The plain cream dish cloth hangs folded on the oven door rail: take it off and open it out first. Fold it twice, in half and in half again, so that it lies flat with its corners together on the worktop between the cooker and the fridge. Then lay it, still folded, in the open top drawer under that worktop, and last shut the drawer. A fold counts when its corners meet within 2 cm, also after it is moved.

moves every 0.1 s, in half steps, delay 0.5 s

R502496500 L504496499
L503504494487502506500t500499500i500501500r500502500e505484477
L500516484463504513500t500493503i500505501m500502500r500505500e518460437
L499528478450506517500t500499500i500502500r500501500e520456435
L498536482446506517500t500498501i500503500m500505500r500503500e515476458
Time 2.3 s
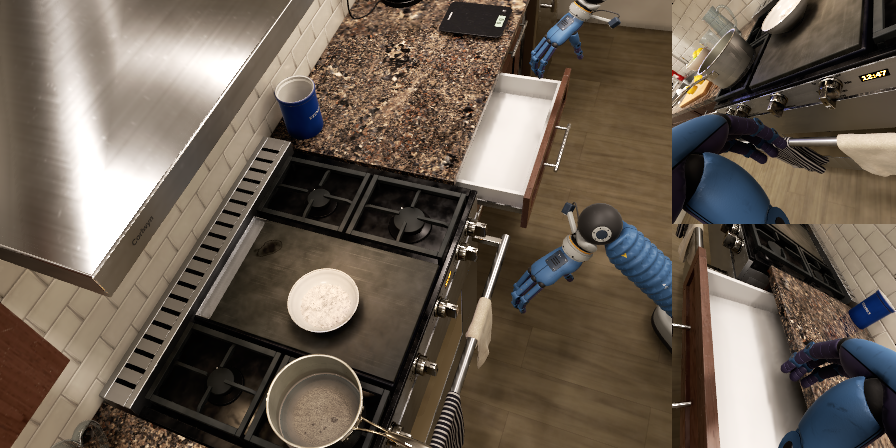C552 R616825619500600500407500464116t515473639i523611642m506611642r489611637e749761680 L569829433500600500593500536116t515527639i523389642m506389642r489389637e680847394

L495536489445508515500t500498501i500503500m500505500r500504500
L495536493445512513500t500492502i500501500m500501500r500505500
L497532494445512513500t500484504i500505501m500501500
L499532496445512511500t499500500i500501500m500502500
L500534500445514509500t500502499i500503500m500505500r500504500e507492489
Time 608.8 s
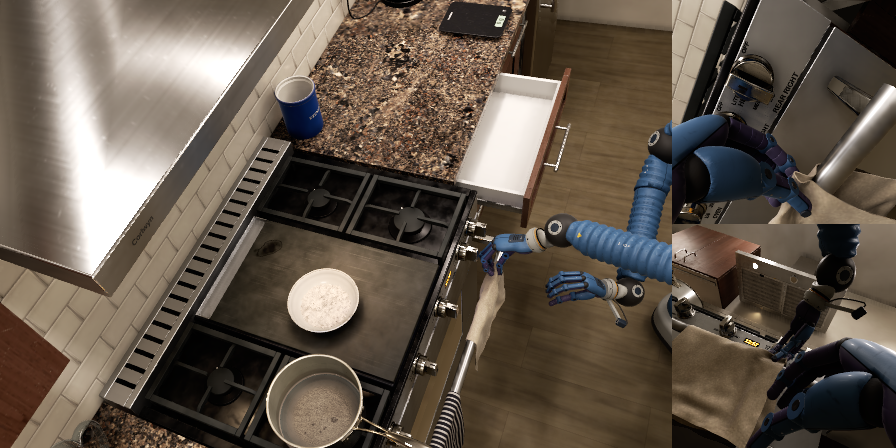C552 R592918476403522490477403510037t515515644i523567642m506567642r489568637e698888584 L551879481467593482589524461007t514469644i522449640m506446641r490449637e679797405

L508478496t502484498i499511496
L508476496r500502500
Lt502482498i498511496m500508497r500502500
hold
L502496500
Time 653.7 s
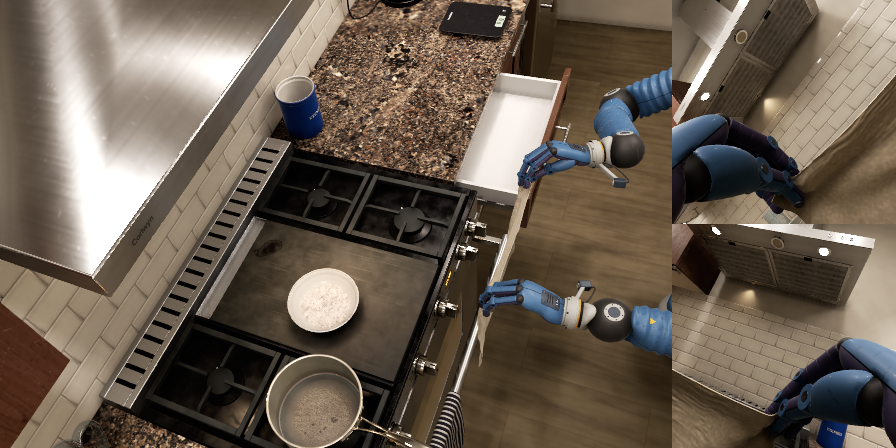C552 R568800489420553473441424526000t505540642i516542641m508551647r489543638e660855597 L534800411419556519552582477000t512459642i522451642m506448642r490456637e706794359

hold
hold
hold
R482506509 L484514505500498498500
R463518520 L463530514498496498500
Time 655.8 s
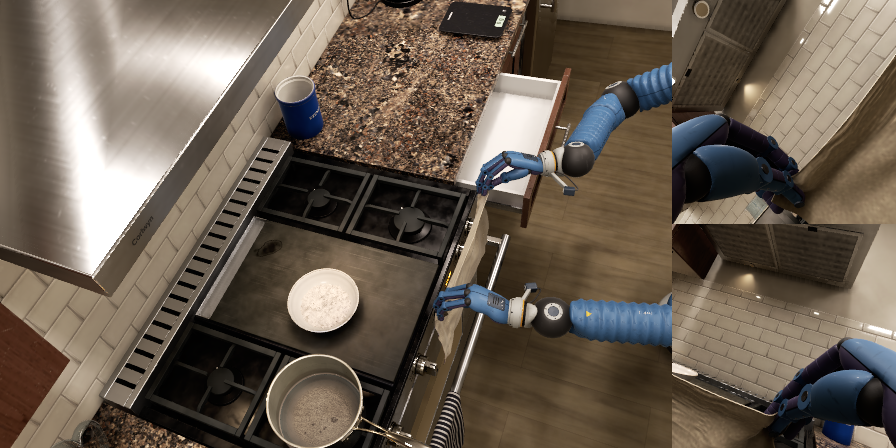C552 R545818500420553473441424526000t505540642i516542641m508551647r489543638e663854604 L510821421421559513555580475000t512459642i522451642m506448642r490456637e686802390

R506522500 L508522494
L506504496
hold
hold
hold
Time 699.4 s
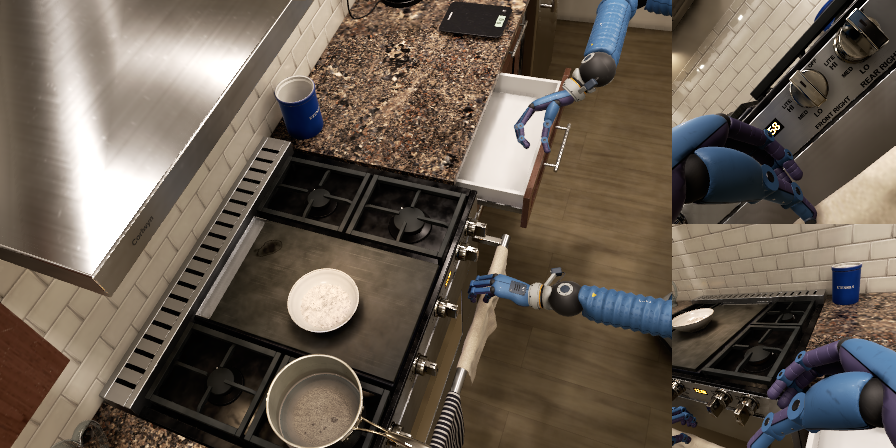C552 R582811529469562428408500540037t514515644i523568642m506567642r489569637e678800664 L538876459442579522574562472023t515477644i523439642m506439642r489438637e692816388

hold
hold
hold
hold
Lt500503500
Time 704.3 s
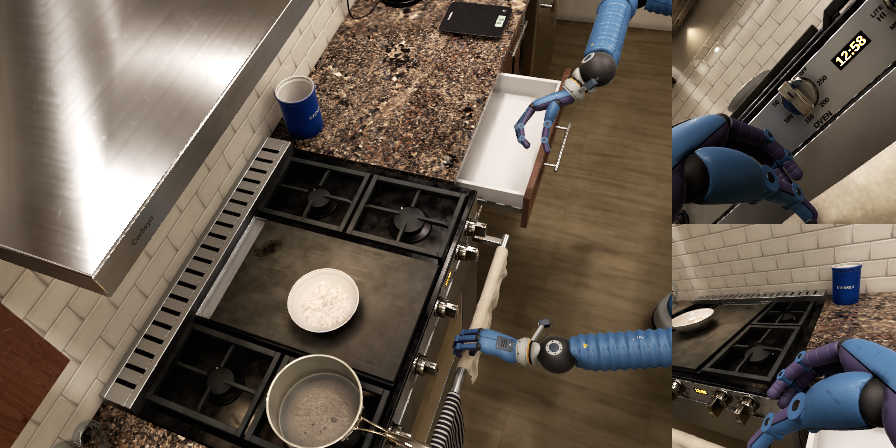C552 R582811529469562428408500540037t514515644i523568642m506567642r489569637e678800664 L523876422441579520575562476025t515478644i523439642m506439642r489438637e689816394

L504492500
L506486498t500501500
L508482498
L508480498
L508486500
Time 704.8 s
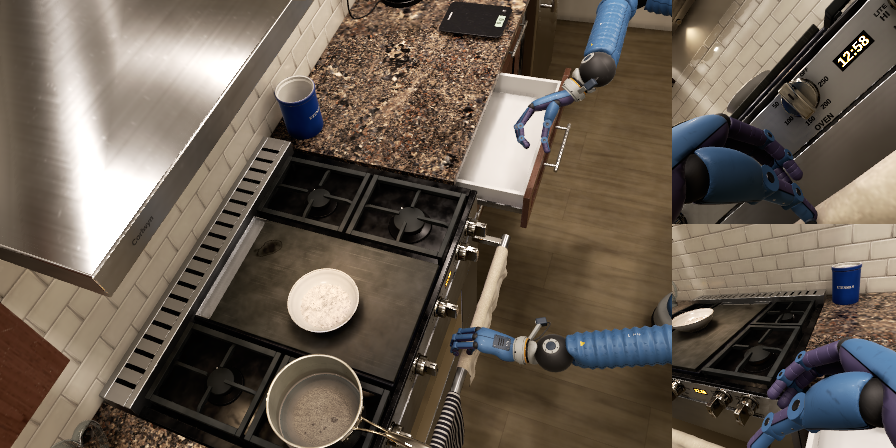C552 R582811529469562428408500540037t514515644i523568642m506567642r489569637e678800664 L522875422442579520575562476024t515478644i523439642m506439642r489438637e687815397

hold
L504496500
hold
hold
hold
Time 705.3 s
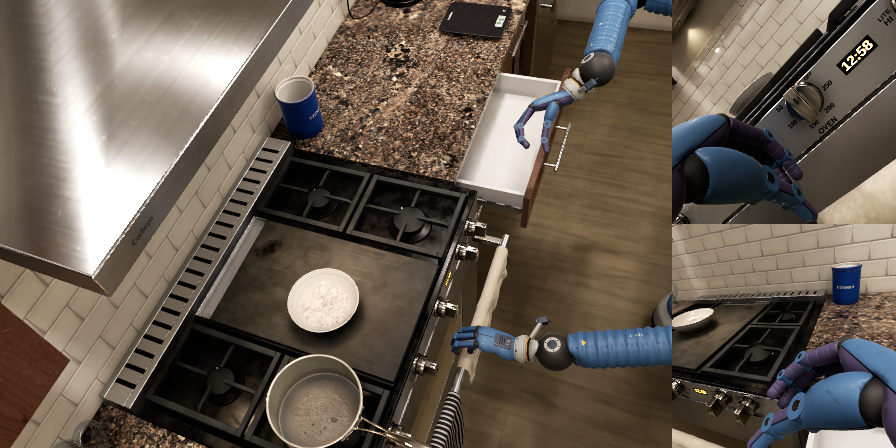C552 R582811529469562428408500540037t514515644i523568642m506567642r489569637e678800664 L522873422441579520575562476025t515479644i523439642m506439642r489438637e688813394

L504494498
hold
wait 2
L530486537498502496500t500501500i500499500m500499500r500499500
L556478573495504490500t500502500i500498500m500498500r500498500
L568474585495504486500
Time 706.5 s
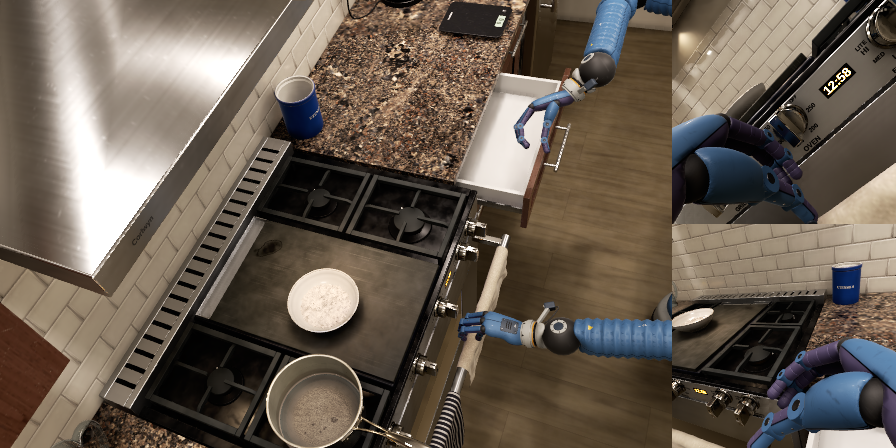C552 R582811529469562428408500540037t514515644i523568642m506567642r489569637e679800664 L530870432445581519577558473028t515480644i523437642m506437642r489436637e690807386

L539492602493504484500
L539494602493504484500
L539494602493504484500
L537496600495504484500
R504494496 L528502585495504488500e477464591
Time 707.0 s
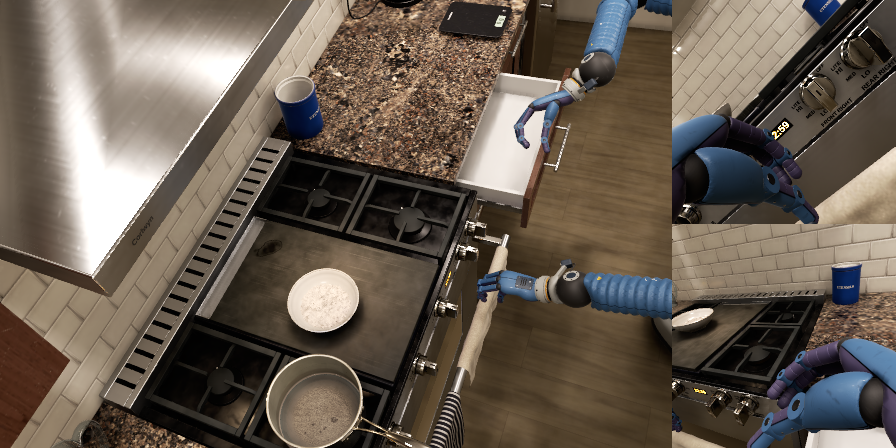C552 R582811529469562428408500540037t514515644i523568642m506567642r489569637e679800664 L546868457457589517583546468030t515481644i523437642m506436642r489436637e686780385

L519512565496502492500e482494571
R502496496 L508522540e484522545
L501528522500500498500e487544527
L499534514e493556512
L497530512e493554514
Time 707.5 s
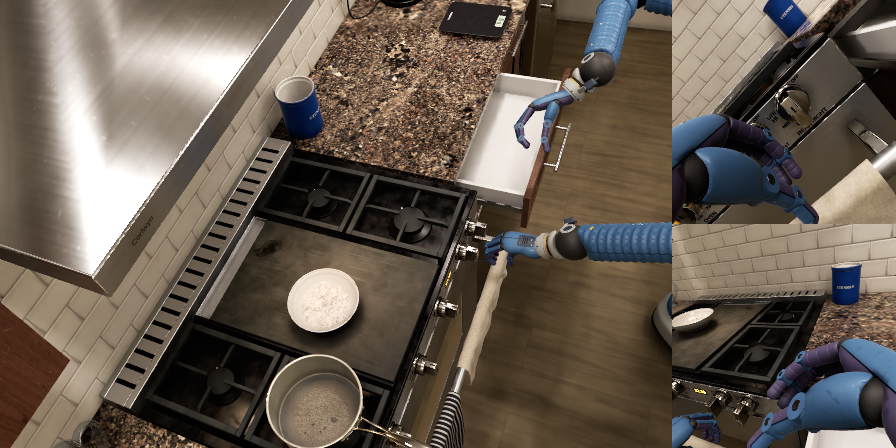C552 R582811529469562428408500540037t514515644i523568642m506567642r489569637e678800664 L556868484470594513587533463030t515481644i523437642m506436642r489436637e677758407

L500520506e495540512
Le496522508
hold
R504498500 L504498500
hold
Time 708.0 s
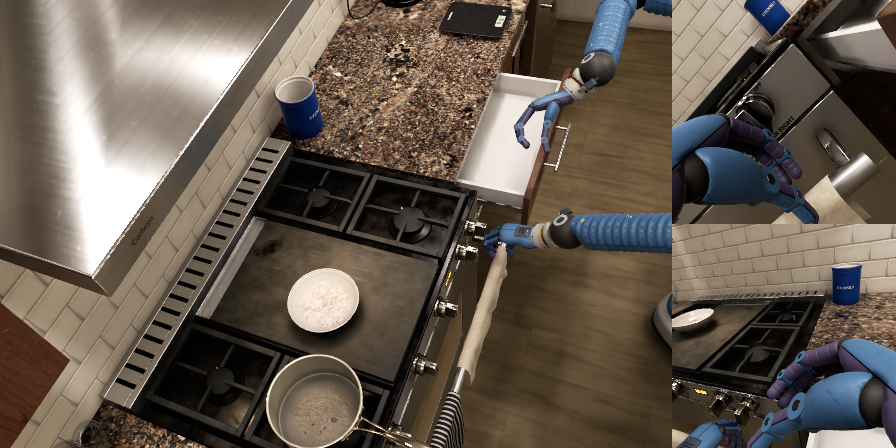C552 R582811529469562428408500540037t514515644i523568642m506567642r489569637e678800663 L557876493473596512588529462030t515481644i523437642m506436642r489436637e674763415

R502496500
L502502500
L500508500
L498514502e495526518
L496516502e497530516
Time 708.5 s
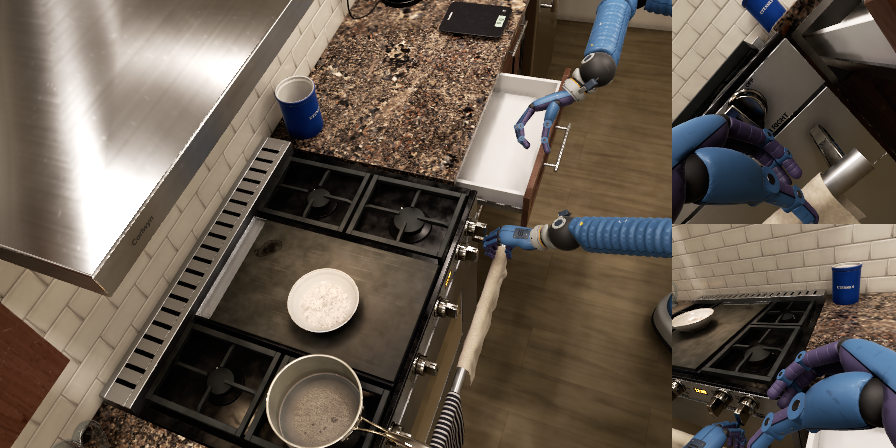C552 R582811529469562428408500540037t514515644i523568642m506567642r489569637e678800663 L557878494473595512588530462030t515481644i523437642m506436642r489436637e674768415

L498514500e495526518
Le495516516
hold
Lt500497500
Li500501500m500501500r500501500
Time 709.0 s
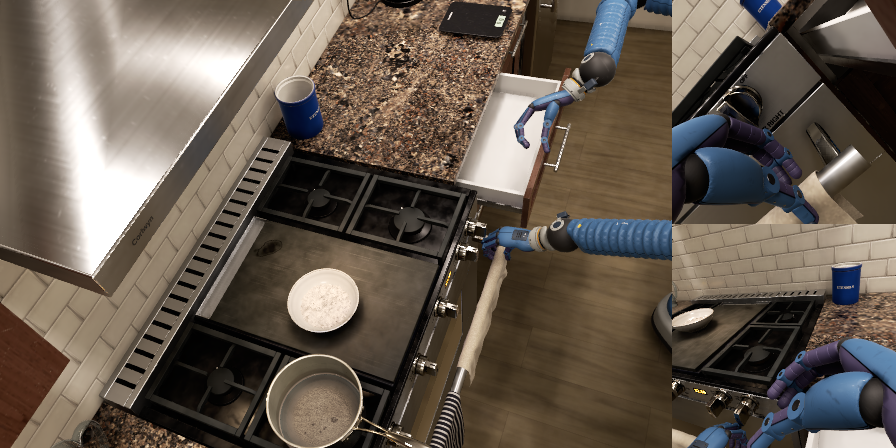C552 R582811529469562428408500540037t514515644i523568642m506567642r489569637e678800663 L556881494473596512588530462030t515481644i523437642m506436642r489436637e674770415

Lt500494500i500502499m500502499r500504500
Lt501500500i500501500m500501500r500501500
Lt501493500i500503499m500502499r500503500
Lt501500500i500500501m500501500r500499500
Lt500495500i500501500r500502500
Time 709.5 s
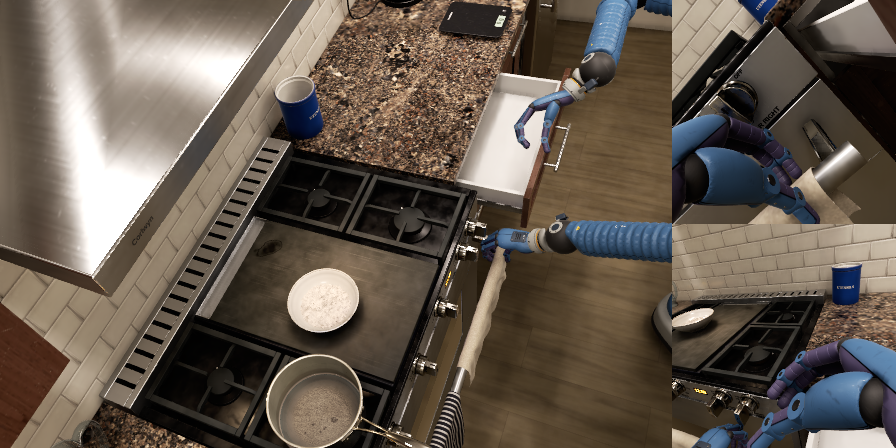C552 R582811529469562428408500540037t514515644i523568642m506567642r489569637e678800663 L556883494473596512588530462032t515483644i523437642m506436642r489436637e674773415

Lt500487501i499504499m500502500r500504500
Lt501478500i499509496m500505498
L502494500t501475500i499510497m500505498
L502494498e498512506
L502492498m500504499e500512502
R502496498 L502494498t502480500i499506498r500501500e498510506
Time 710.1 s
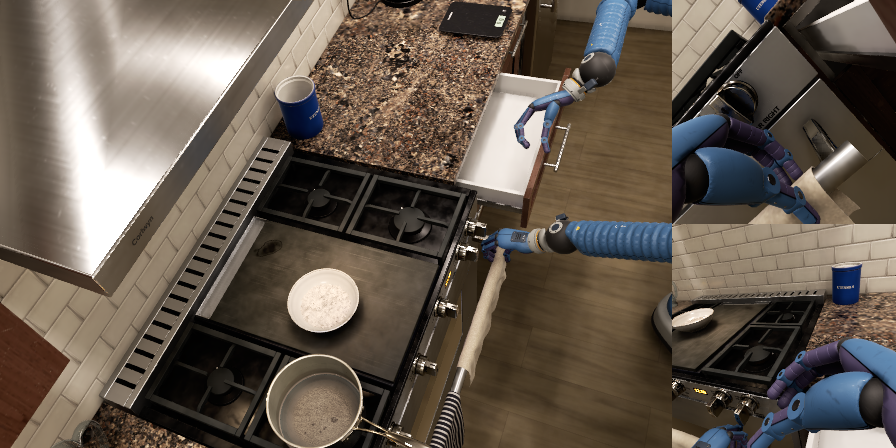C552 R582811529469562428408500540037t514515644i523568642m506567642r489569637e678800663 L556883494473596512588529462029t515482644i523439642m506438642r489439637e674773415

L500492500t501487500i499504499m500502500r500502500e498510508
L500494500t501487500e498516506
L502494500t501485500i500504499m500501500e498512506
L502494500t501484500i500503499m500502500r500501500e500512504
Lt502483500i500505499r500502500e500514504
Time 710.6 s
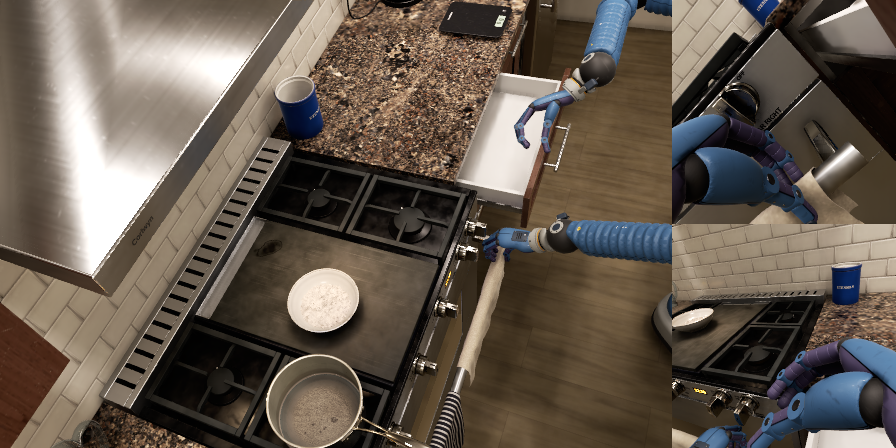C552 R582811529469562428408500540037t514515644i523568642m506567642r489569637e678800663 L556881494473596512588529462022t514479645i523442641m506441641r489443637e674773414

L502494500t502482500i499505499m500503500e498518504
L502496500t502486500i500502500r500502500e500516504
L500494500t501493500i500499501m500500501r500502500e498516506
L500494500t501495500r500502500e498520504
L502496500t501494500r500502500e500518502
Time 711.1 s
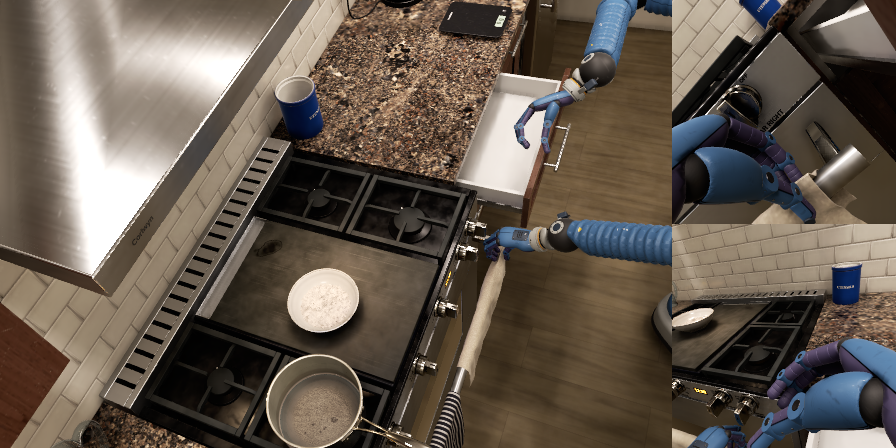C552 R582811529469562428408500540037t514515644i523568642m506567642r489569637e678801663 L556880494473596512588529462016t514476645i522447640m506444641r489445637e675774412

L502494500t501492500i500501500m500501500e500518502
L504492500t501491500e500514502
L504492498t501490499i500502499m500502499e500510504
L504490500t501490499i500503499m500502499r500501500e498508506
L504492500t501490499i500504499m500503499r500502500
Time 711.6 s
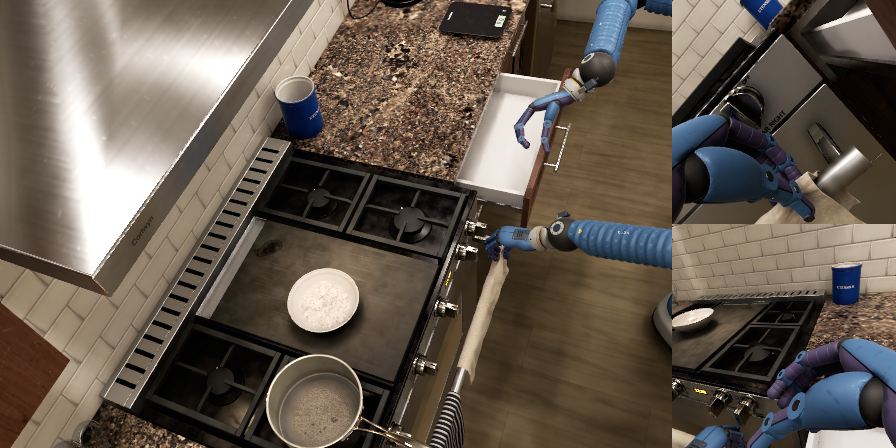C552 R582811529469562428408500540037t514515644i523568642m506567642r489569637e678800663 L556879494473596512588529462013t515474645i522447641m506445641r489448637e676777410

Lt500490499i499506499m500505500r500504500
L504490498t500489499i499508498m500505500r500504500
L506484498t501487499i499509498m500505499r500504500
L508482498t501485498i499510497m500505498r500503500
L508480498t501484498i498510496m500506498
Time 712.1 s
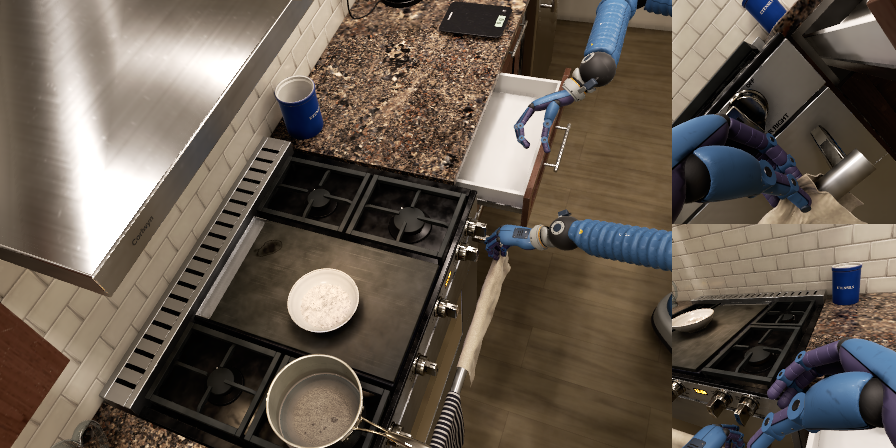C552 R582811529469562428408500540037t514515644i523568642m506567642r489569637e678800663 L556878494473596512588530462003t515466644i522449640m506447641r489449637e676778407

L508480498t502482498i498511496r500502500
L508480498t502481497m499506498
L506484496t502480497i497512495
Lt502479497m500507498
L504494498t502479497i497512495m500507497r500501500
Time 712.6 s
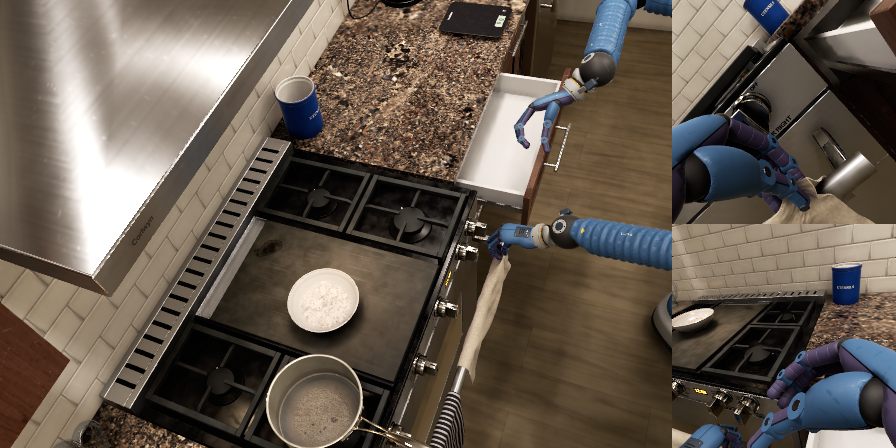C552 R582811529469562428408500540037t514515644i523568642m506567642r489569637e678800663 L557876493473595512588530462000t515464644i523450642m506451641r489455638e677777406

L504496500
hold
hold
hold
hold
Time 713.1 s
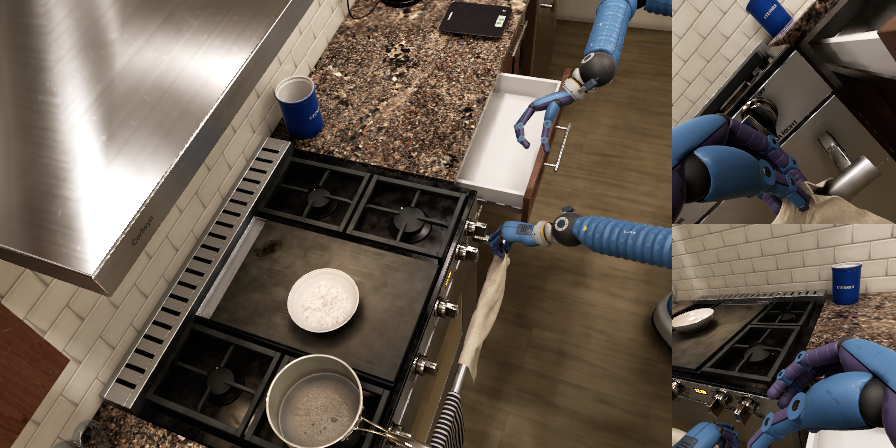C552 R582811529469562428408500540037t514515644i523568642m506567642r489569637e678800663 L558873493473595512588530462000t514464644i523451642m506452642r489456638e677775404

hold
hold
hold
hold
hold
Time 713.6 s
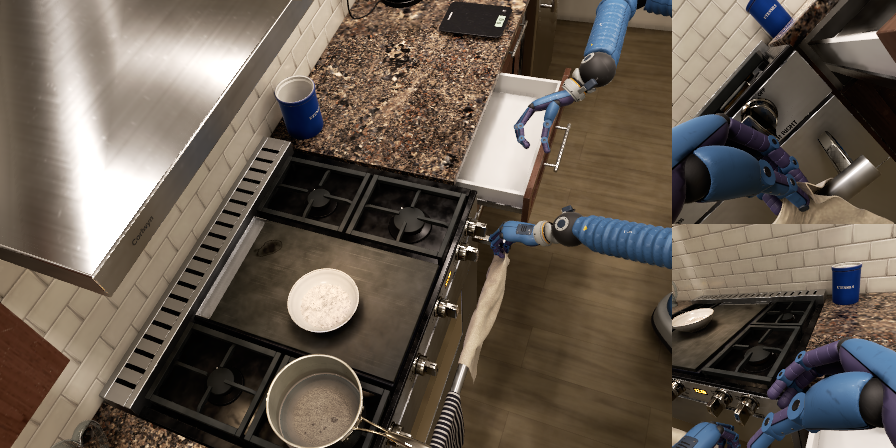C552 R582811529469562428408500540037t514515644i523568642m506567642r489569637e678800663 L558873493473596512588530462000t514464644i523451642m506452642r489457638e677775404

hold
hold
hold
L500478496506502498500e497488510
L498460492512504495500e496478506
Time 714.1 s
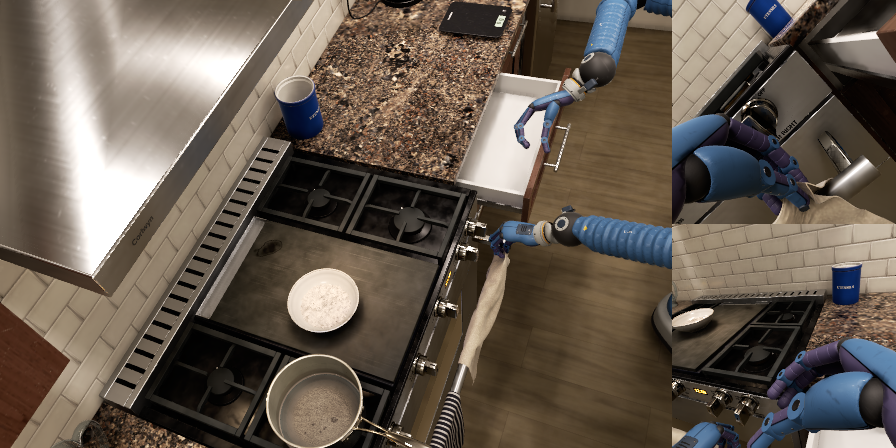C552 R582811529469562428408500540037t514515644i523568642m506567642r489569637e678800663 L558873493473596512588530462000t514464644i523451642m506452642r489457638e677775404

L495450488514506493500e498466506
L497454490514506493500e495450520
L498462492510504495500e492440534
L500472496506502498500e490442543
L506482498504502496500e491442553
L504480496504502496500e492428571
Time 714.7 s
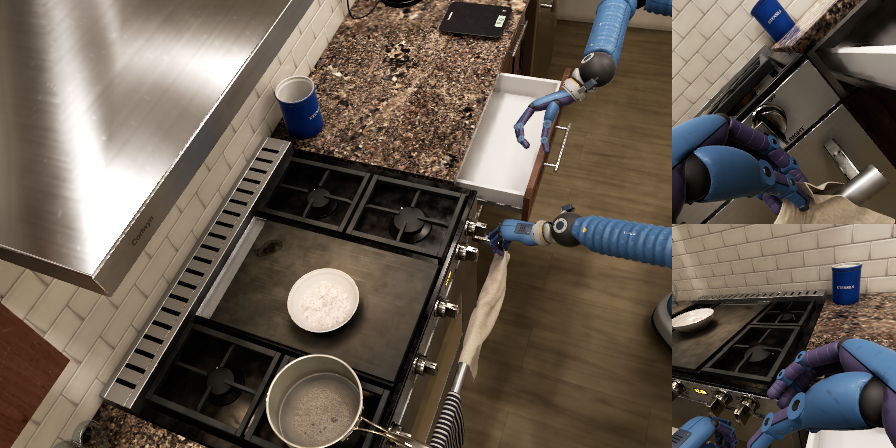C552 R582811529469562428408500540037t514515644i523568642m506567642r489569637e678800663 L558868492476595517588529462000t514464644i523451642m506452642r489457638e678772403

Re500498500 L498472494504498500500e494456544
Re498504500 L502476494504498500500e501524484
L507486490506502496500e509584435
L499452484510506494500e520604417
L499440480513506489500
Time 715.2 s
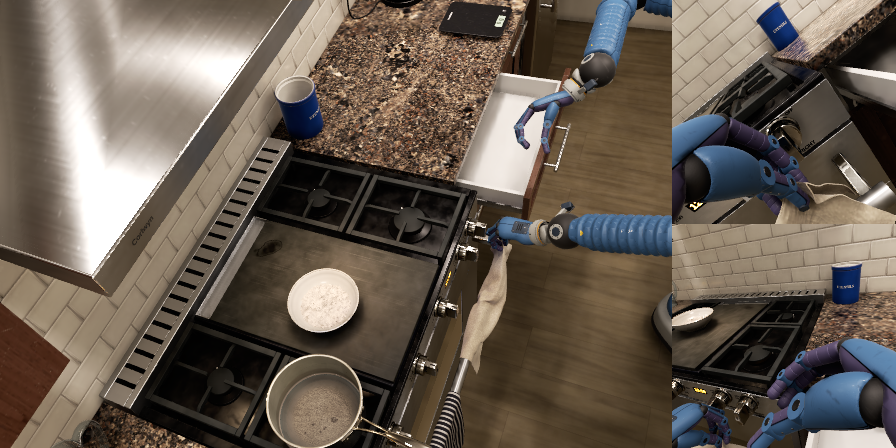C552 R582811529469562428408500540037t514515644i523568642m506567642r489569637e678801663 L556861491481595525588528461000t514464644i523451642m506452642r489457638e677758408

L493438472515504489500
L491444476515504489500
L489450479513504487500
R502496502 L487452479509504486500
L487454479509504486500
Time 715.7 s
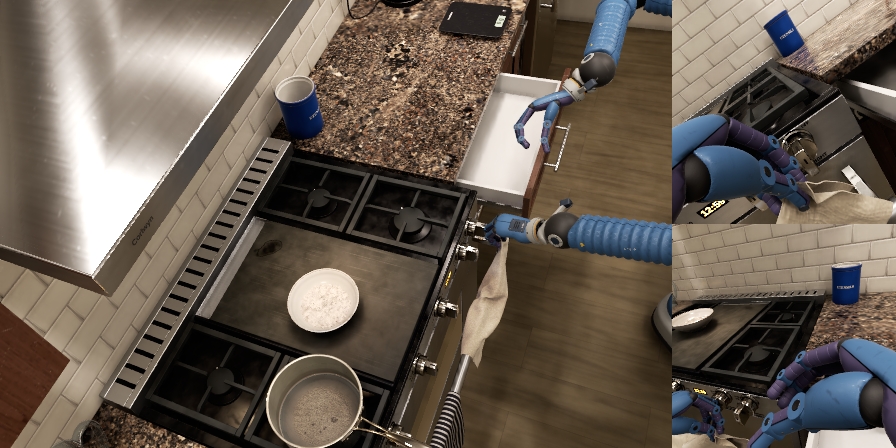C552 R582811529469562428408500540037t514515644i523568642m506567642r489569637e678800663 L555852489485594531588527461000t514464644i523451642m506452642r489457638e679763401

L487452477509502488500
L489454475509502488500e485508529
L489456479509502488500e488504533
R504496498 L495474488e491506524
hold
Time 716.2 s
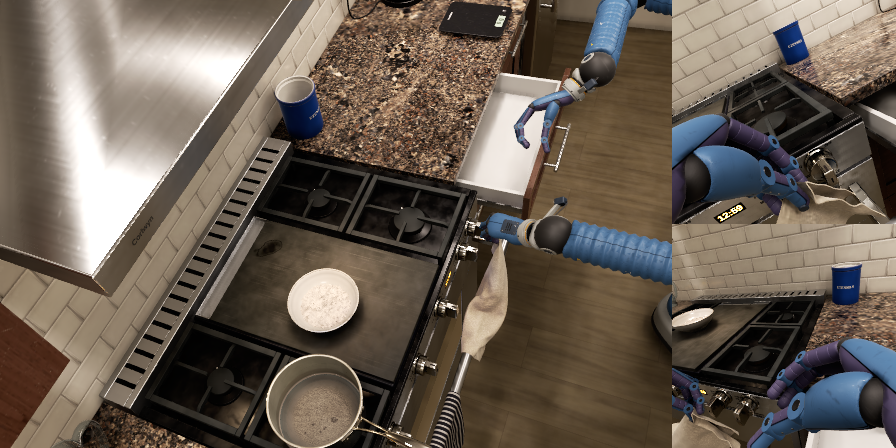C552 R582811529469562428408500540037t514515644i523568642m506567642r489569637e679800664 L552838484497591542590521461000t514464644i523451642m506452642r489457638e682778393

L504496500
R502494498
hold
hold
hold
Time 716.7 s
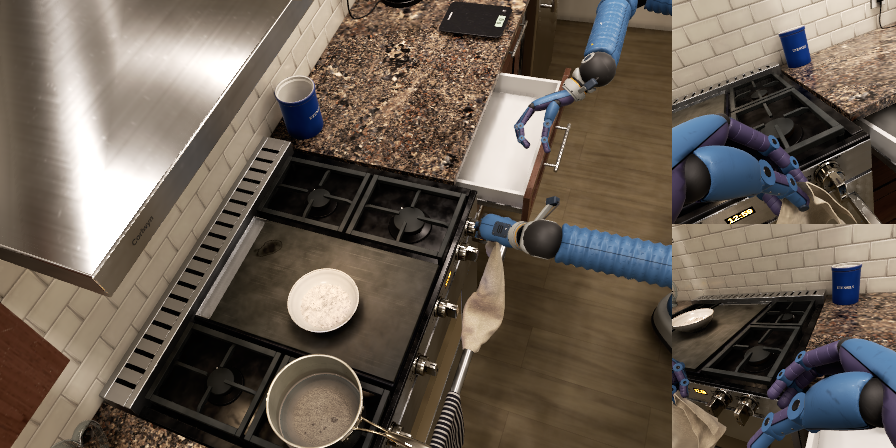C552 R582811529469562428408500540037t514515644i523568642m506567642r489569637e678800664 L549830479506588548591515461000t514464644i523451642m506452642r489457638e680779396

hold
hold
hold
hold
hold
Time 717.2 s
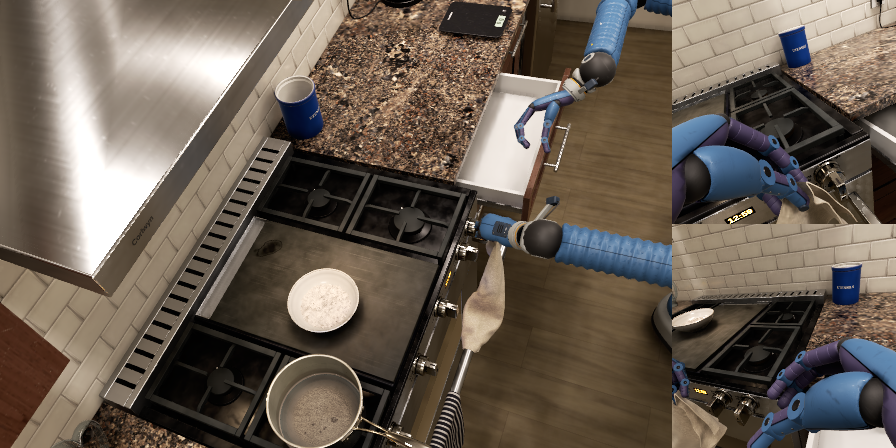C552 R582811529469562428408500540037t514515644i523568642m506567642r489569637e678800664 L549830479506588548591515461000t514464644i523451642m506452642r489457638e680779396

hold
hold
hold
hold
hold
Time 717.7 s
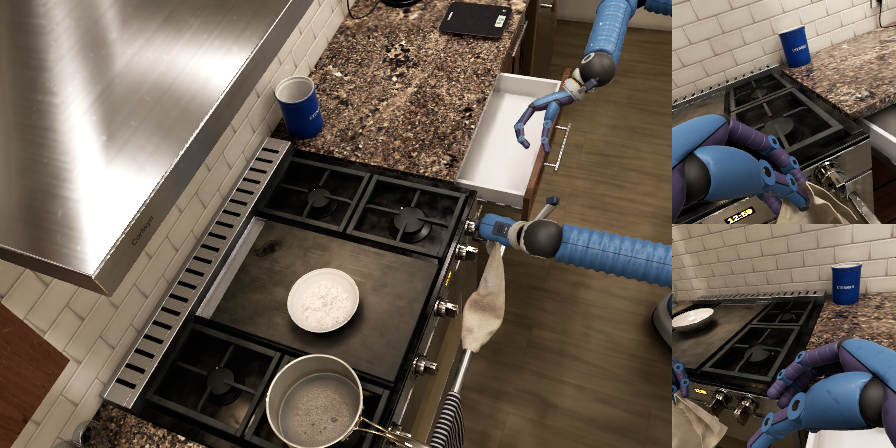C552 R582811529469562428408500540037t514515644i523568642m506567642r489569637e678800664 L549830479506588548591515461000t514464644i523451642m506452642r489457638e680779396

hold
R507512480500516502500t500501500i500499500m500499500r500499500
R512528461498532502500t501504500i500498499r500497500
R514534451498538502500t501513501i499493498m500497499
R511534449498540502500t500502500i500497500m500498500
R511534449500540502500t500503500r500498500
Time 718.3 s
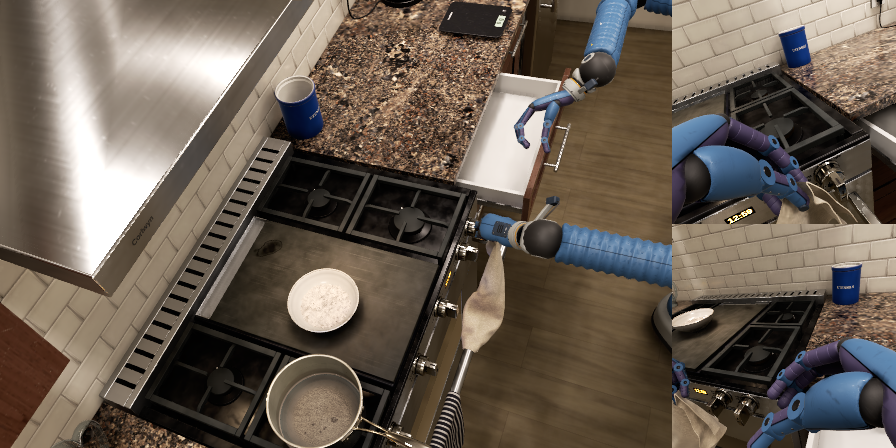C552 R582811529469562428408500540037t514515644i523568642m506567642r489569637e678800664 L549830479506588548591515461000t514464644i523451642m506452642r489457638e680779396

R511534449500538504500t500507500i500497500m500497500r500497500
R512534451498538504500t500499500i500499501m500498501e459572404
R508534452498540502500t500501500i500499500m500499500r500498500e459564398 L504496500
R503534450500536502500t500495499m500498500
R499536448500532502500i500499500
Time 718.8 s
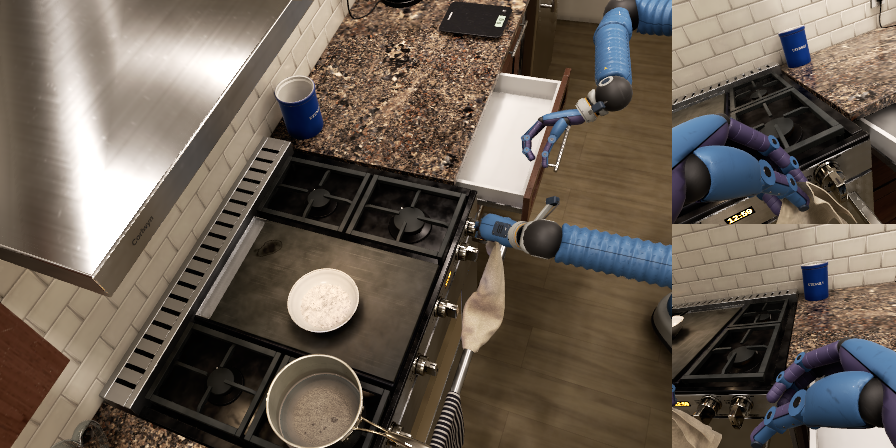C552 R582818521451561438422500562025t515524645i523563641m506565641r489566637e669815650 L549830479506588548591515461000t514464644i523451642m506452642r489457638e680779397

R494536452500530502500
R490534452500528502500r500499500
R488534453498526502500t500499500e482532415
R486532453498524502500e490538414
R486528459500520502500e525586397
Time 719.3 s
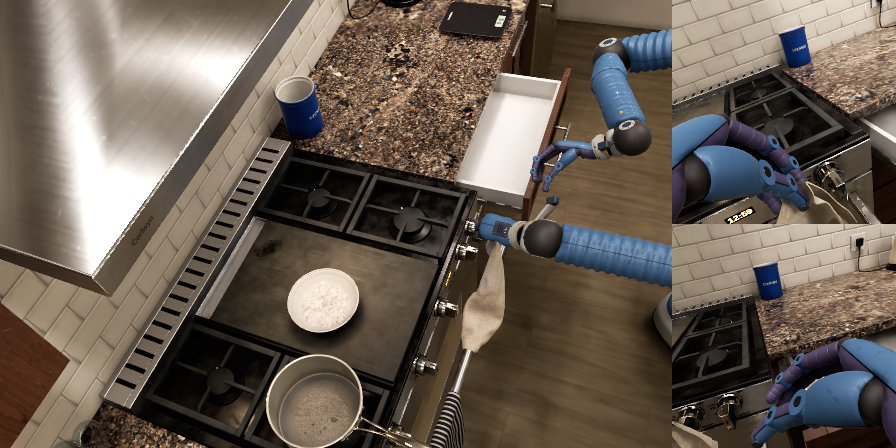C552 R583828509431559458447499585023t515524645i523562642m506563642r489562637e658833625 L549830479506588548591515461000t514464644i523451642m506452642r489457638e680779397

R488528463500520502500e556618383
R490530464500520502500t500501500i500499500e564610379
R486530461500522502500e558586375
R484534459500524502500e552568375
R484536455498526504500e544548380
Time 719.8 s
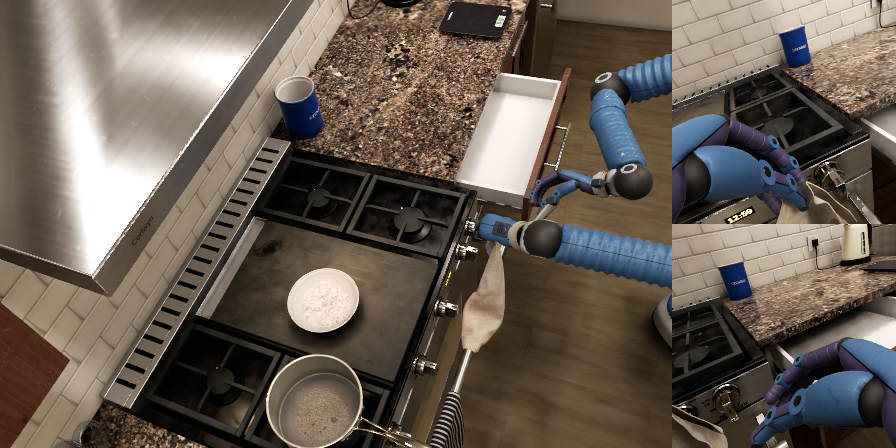C552 R579838498422558476470500596024t515522644i523561642m506561642r489561637e653844600 L549830479506588548591515461000t514464644i523451642m506452642r489457638e680779397

R488530461500522504500e533530402
R495514478e517514447
hold
hold
R502496502
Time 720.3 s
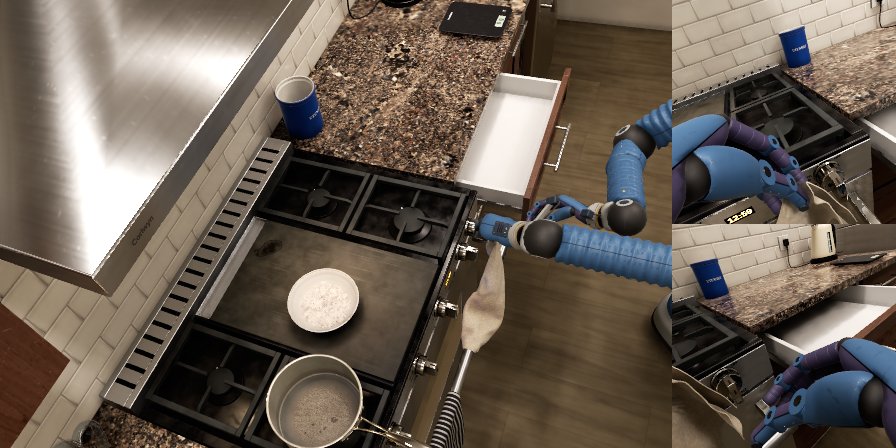C552 R574847488419557492490500599023t515523644i523560642m506561642r489561637e667869568 L549830479506588548591515461000t514464644i523451642m506452642r489457638e680779397

hold
R502496498
R500496498
hold
hold
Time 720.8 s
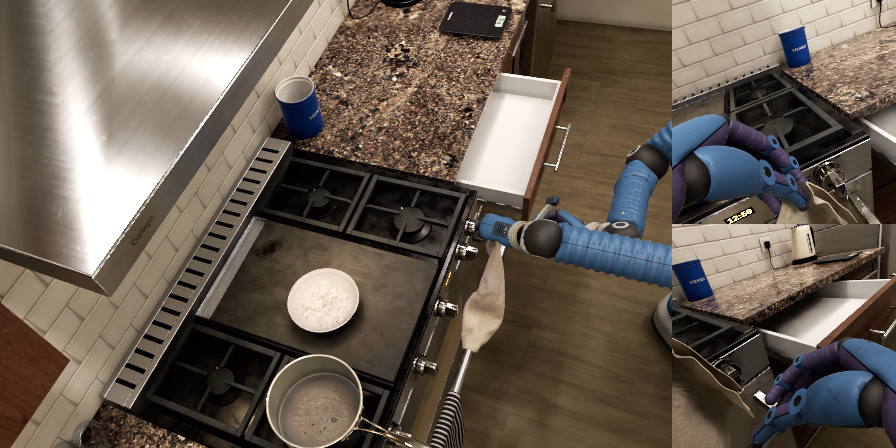C552 R572851483417556500499500600023t515523644i523560642m506561642r489561637e671873556 L549830479506588548591515461000t514464644i523451642m506452642r489457638e680779397

hold
R488500503e509506484
R474504505e517510471
R470506506e509506476
R472504503e495496486
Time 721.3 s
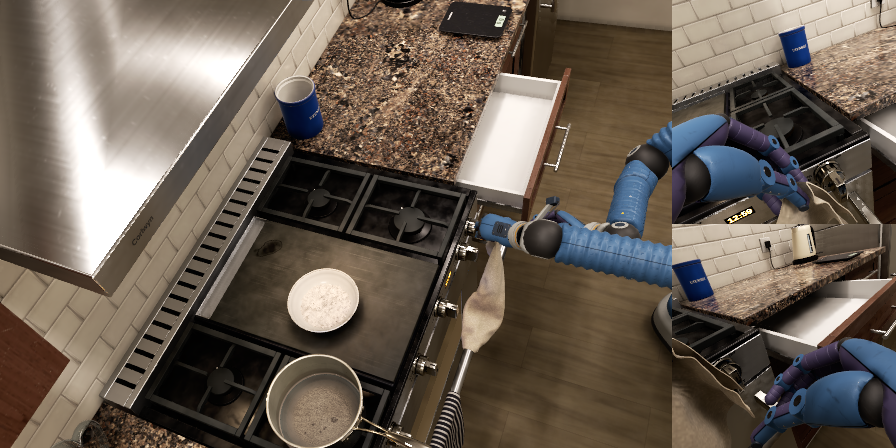C552 R572851483417556500499500600023t515523644i523560642m506561642r489561637e671873556 L549830479506588548591515461000t514464644i523451642m506452642r489457638e680779397

R474500503e490492493
R478496501e490490493
R482498501e492492492
R484498499e492492492
hold
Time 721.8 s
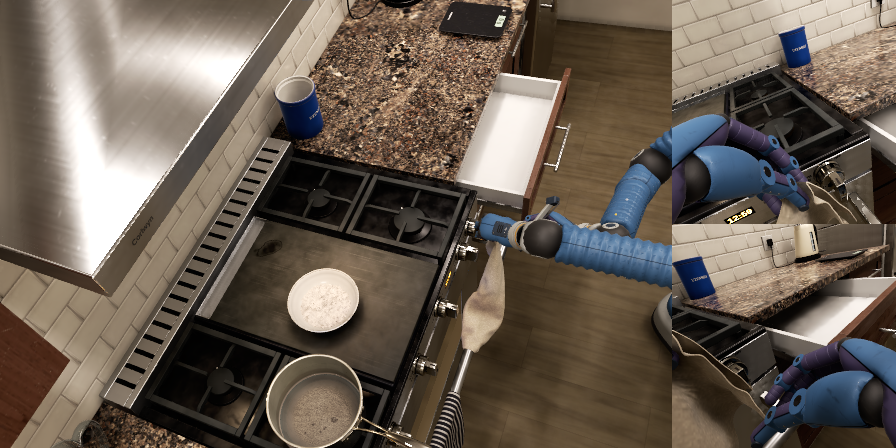C552 R566853485417556500499500600023t515523644i523560642m506561642r489561637e674874552 L549830479506588548591515461000t514464644i523451642m506452642r489457638e680779397

R500496500
hold
hold
hold
hold
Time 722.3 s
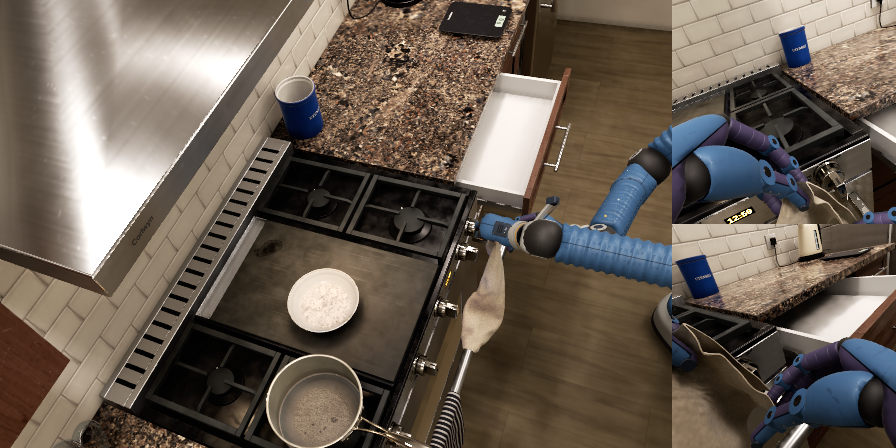C552 R560854485417556500499500600023t515523644i523560642m506561642r489561637e671873552 L549830479506588548591515461000t514464644i523451642m506452642r489457638e680779397

hold
R504496498
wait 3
R502494500t500503500i500497500m500497500r500497500
R502494502i500498499m500499500r500494500
Rt500511500i499495498m500498499
R502496502t500502500i500498500m500498500r500499500
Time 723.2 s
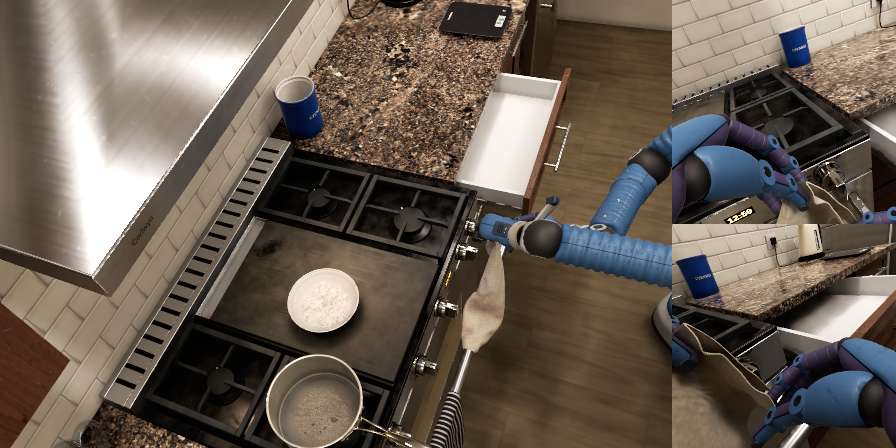C552 R560854485417556500499500600023t515523644i523560642m506561642r489561637e671873552 L549830479506588548591515461000t514464644i523451642m506452642r489457638e680779397

R502496502t500503499i500498501m500496500r500498500
R502496502t500503499i501498501m500496501r500496500
R502496502i500496500m500496500
R502496502t500505499i500496500m500496500r500495500
Rt500505499i500496500m500495500r500495500
Rt499505499i500496500m500496500r500495500
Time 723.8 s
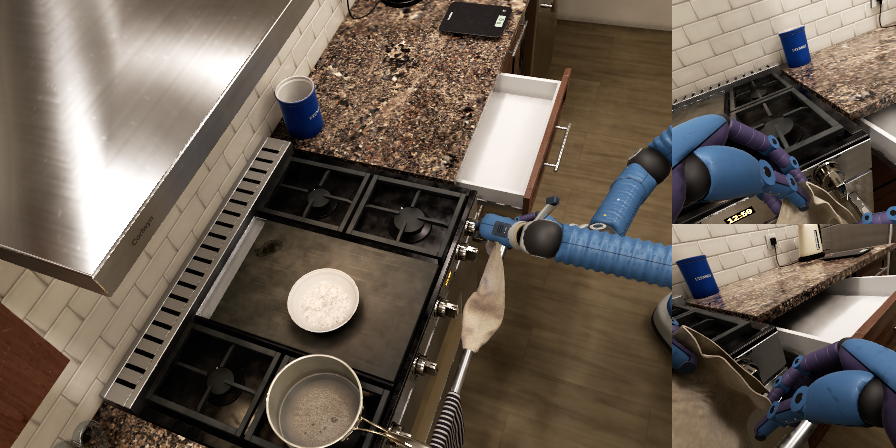C552 R560854485417556500499500600012t515529644i523556641m506558641r489556637e671873552 L549830479506588548591515461000t514464644i523451642m506452642r489457638e680779397

R504496500t499505499i500495500m500495500r500495500
Rt499500500i500494500m500494500r500495500
Ri500493499m500494499r500495500
R502496500i499492499m500492499
Rt500502500i499495498m500497498
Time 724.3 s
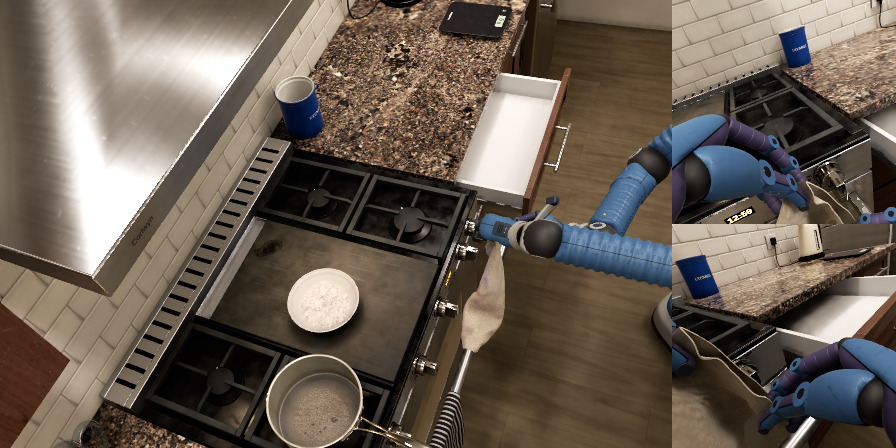C552 R560854486417556500499500600001t516536643i523552642m506552642r489549637e671873552 L549830479506588548591515461000t514464644i523451642m506452642r489457638e680779397

Rt501512499i497493496m499495497
Rt501523497i496489494m499493495
Rt502529495i496486492m499491495
hold
R504490500504500502500 L504492498
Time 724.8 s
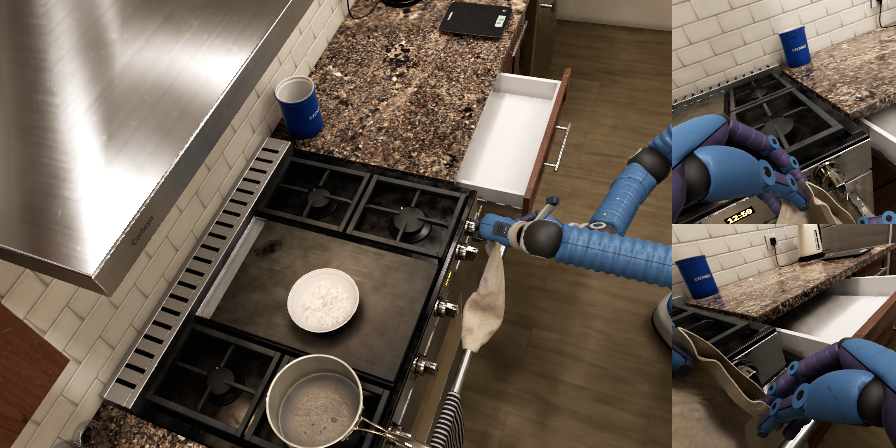C552 R560854486417556500499500600000t515533644i524546644m507547644r489542637e671873553 L549830479506588548591515461000t514464644i523451642m506452642r489457638e680779397

R510472503516492505500i495485493e498498508 L508482496
R516454505526486507500m500490495e503504516 L512472491
R520448505532484508500e507508518 L514468491
R522448505535484510500e517514511 L514470491
R520446507533484510500e522518509 L512468491
R518446507533484510500e509508524 L512468491
R518448507535484510500 L512472491
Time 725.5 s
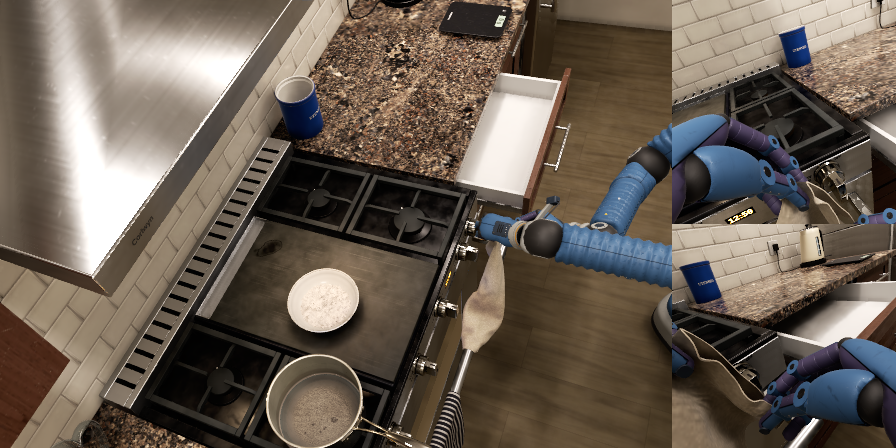C552 R561852487416555501497494600000t514537643i524546643m505547643r489541637e671873554 L550829479506588548591515461000t514464644i523451642m506452642r489457638e680778396

R516450507533484510500 L510472491
R512456505530488508500t503526496 L508474494
R510462501530490508500 L508476494
R510464499530492506500 L508476492
R510464499530492506500e478476535 L506476492
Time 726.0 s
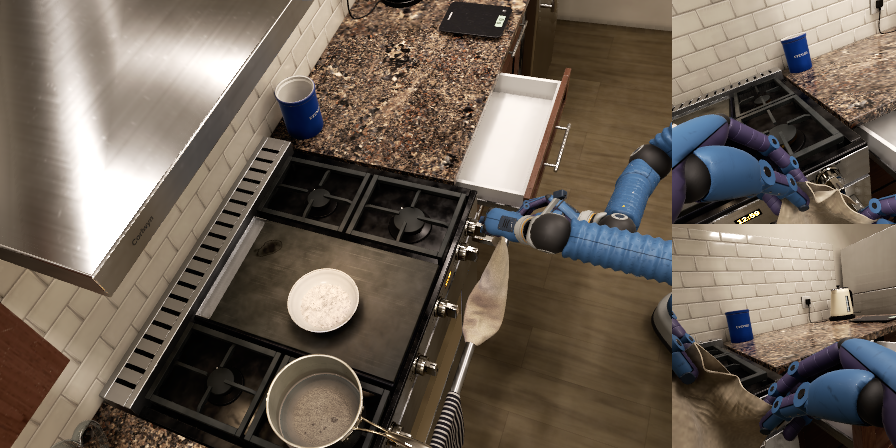C552 R566838489412548503484464592000t514537643i523546643m506548643r489541637e675876559 L552821477506588548591515461000t514464644i523451642m506452642r489457638e682773392

R510462499528492507500e476474537 L506476494
R508462502528492507500e478474537 L506478494
R508464502530492504500e480476535 L508478494
R510464501530492504500e482474535 L508476494
R510464501530492506500e482472537 L506478494
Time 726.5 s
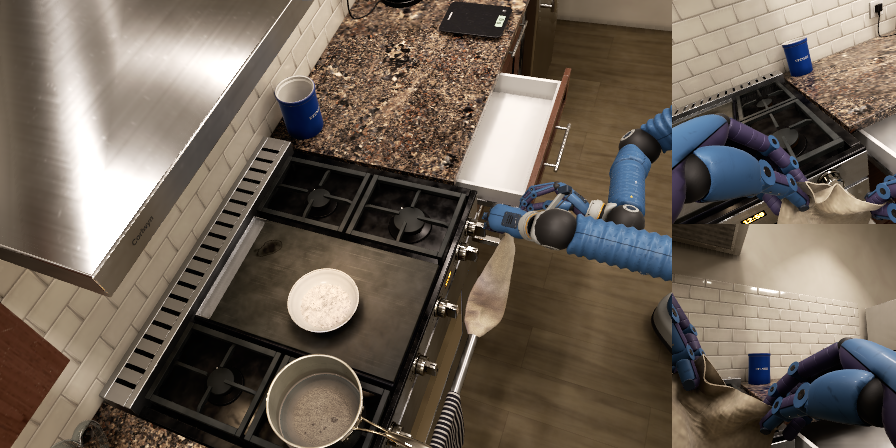C552 R568827490409540507478437575000t513537644i523545643m506548643r489541637e670871571 L554816475506588548591515461000t514464644i523451642m506452642r489457638e683770389

R508468500526494507500e484474533 L504478494
R506480500514496503500
L504492496
hold
L504496498
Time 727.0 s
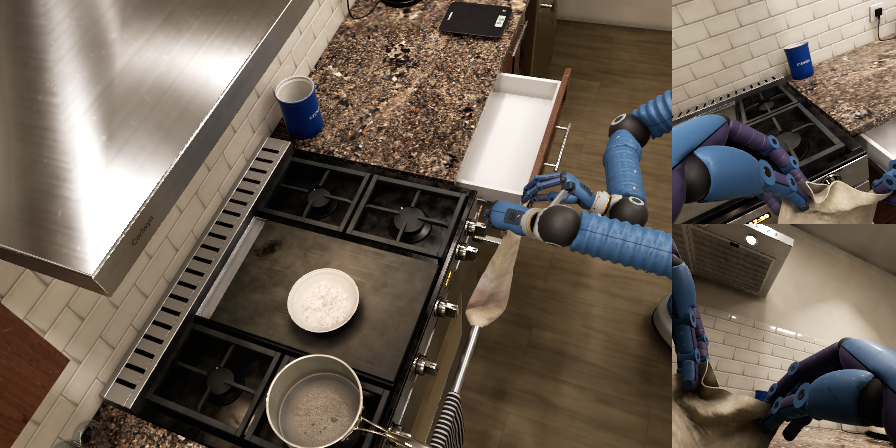C552 R570818491406534510477420555000t513538644i523545643m506548643r489541637e664864582 L554811474506588548591515461000t514464644i523451642m506452642r489457638e684768388

hold
hold
hold
hold
hold
